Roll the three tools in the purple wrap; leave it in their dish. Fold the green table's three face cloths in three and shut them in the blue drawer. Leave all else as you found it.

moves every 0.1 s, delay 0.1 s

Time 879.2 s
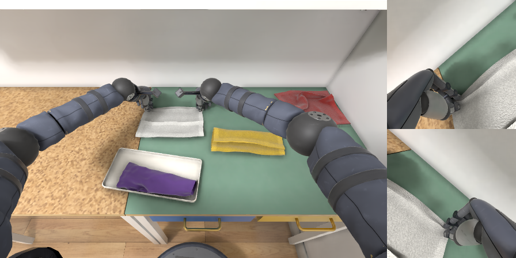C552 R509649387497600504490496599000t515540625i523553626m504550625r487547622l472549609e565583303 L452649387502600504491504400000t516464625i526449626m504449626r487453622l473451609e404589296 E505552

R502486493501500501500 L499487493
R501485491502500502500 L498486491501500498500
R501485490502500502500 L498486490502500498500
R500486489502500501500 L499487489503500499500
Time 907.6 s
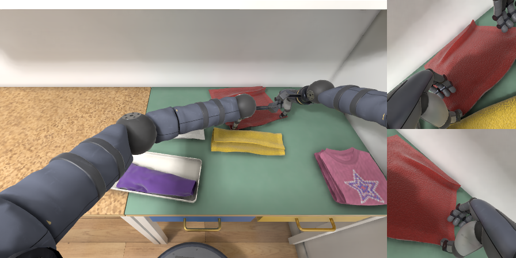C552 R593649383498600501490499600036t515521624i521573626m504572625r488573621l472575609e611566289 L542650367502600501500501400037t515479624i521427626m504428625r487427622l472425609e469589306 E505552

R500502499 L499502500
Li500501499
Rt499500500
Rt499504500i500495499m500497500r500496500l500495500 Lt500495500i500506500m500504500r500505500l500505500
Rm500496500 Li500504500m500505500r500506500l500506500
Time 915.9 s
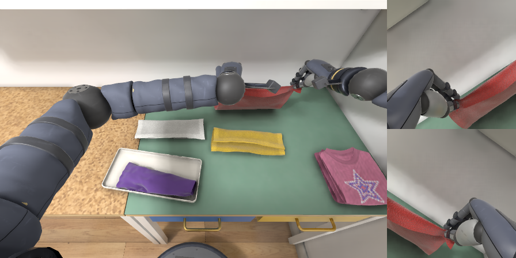C552 R588604373483590541491457590000t514539625i522551626m504552626r488547622l472549609e633552262 L535604370517589541492543410000t515461625i524448626m504448627r487453622l472451609e445575314 E505552

R493475492506499502500 L493474497506501499500
R493474492506499502500 L492474496506501498500
R492474491506499502500 L491475494506501498500
R491476490506499501500 L490475494506501499500e488490501
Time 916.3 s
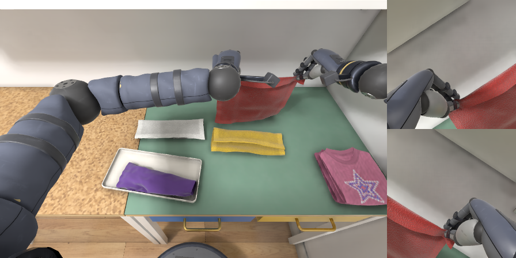C552 R585591369480584550491448585000t514539625i522551626m504552626r488547622l472549609e636553255 L531591368520584550492553415000t515461625i524448626m504448627r487453622l472451609e439572314 E505552

R491476490506499501500 L491476493506501499500e488489501
R492477490506498502500 L491478492506501498500e489492500
R495486494 L495486495
R498496498 L498495498501500500500
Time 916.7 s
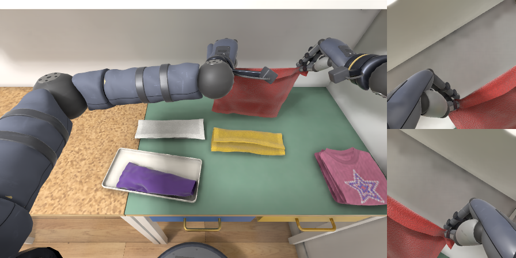C552 R582582366478580556491441580000t514539625i522551626m504552626r488547622l472549609e637553252 L528582365522580556492559420000t515461625i524448626m504448627r487453622l472451609e435569315 E505552

hold
hold
hold
hold
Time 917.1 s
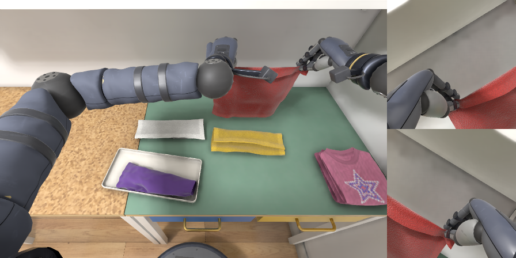C553 R582582365477580556491441580000t514539625i522551626m504552626r488547622l472549609e637553251 L528582365521580557492559420000t515461625i524448626m504448627r487453622l472451609e435568314 E505552

hold
hold
hold
hold
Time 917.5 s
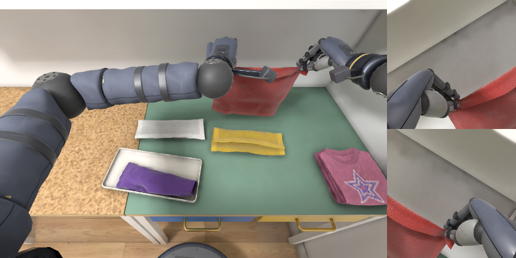C553 R582582365477580556491441580000t514539625i522551626m504552626r488547622l472549609e637553251 L528582365521580557492559420000t515461625i524448626m504448627r487453622l472451609e435568314 E505552

hold
hold
hold
hold
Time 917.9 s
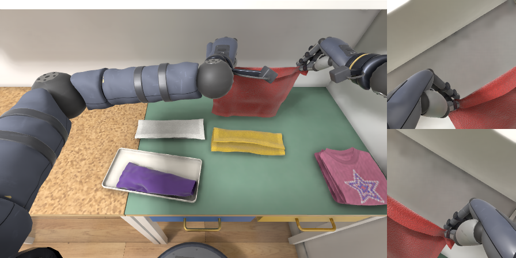C552 R582582365477580556491441580000t514539625i522551626m504552626r488547622l472549609e637553251 L528582365521580557492559420000t515461625i524448626m504448627r487453622l472451609e435568315 E505552

hold
hold
hold
hold
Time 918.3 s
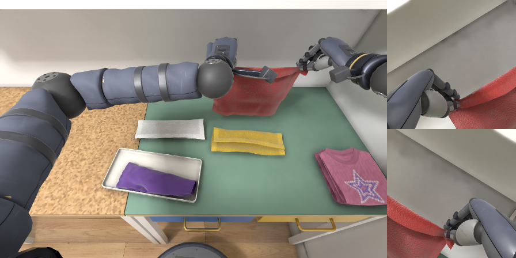C552 R582582365477580556491441580000t514539625i522551626m504552626r488547622l472549609e637553251 L528582365521580556492559420000t515461625i524448626m504448627r487453622l472451609e435568315 E505552

hold
hold
hold
hold
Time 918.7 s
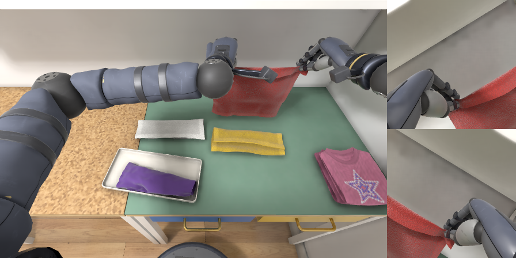C552 R582582365477580556491441580000t514539625i522551626m504552626r488547622l472549609e637553251 L528582365521580556492559420000t515461625i524448626m504448627r487453622l472451609e435568315 E505552

hold
hold
hold
hold
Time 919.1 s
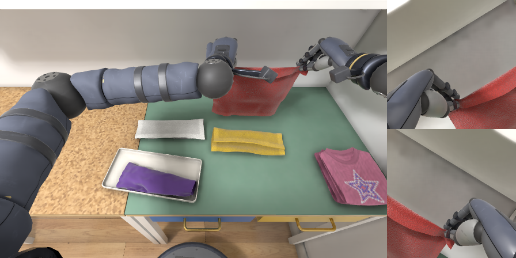C552 R582582365477580556491441580000t514539625i522551626m504552626r488547622l472549609e637553251 L528582365521580557492559420000t515461625i524448626m504448627r487453622l472451609e435568315 E505552

hold
hold
hold
hold
